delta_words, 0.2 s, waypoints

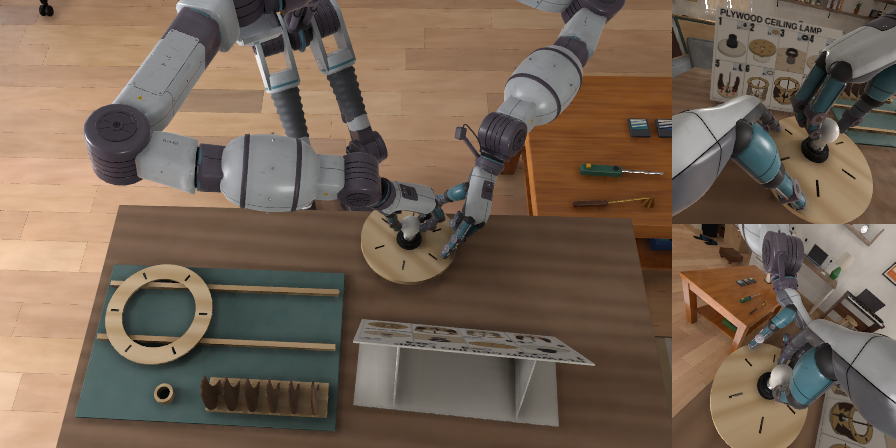R 111 1266 747, 0 100 0, 99 0 11, 35, tips 21 31 153, 34 87 155, 9 87 154. L 184 1323 764, -63 77 -13, -20 1 98, 80, tips 22 13 152, 22 -121 155, 8 -54 93. Base. Camera 1394, -4 86 51, 100 4 0

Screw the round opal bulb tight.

R left 1 down 2 away 1 tipnear 1 cw 14 close 15t503515497i499491498m500493498 L down 3 tipaway 1 close 1t500499500i498503500m500500500 B500500500
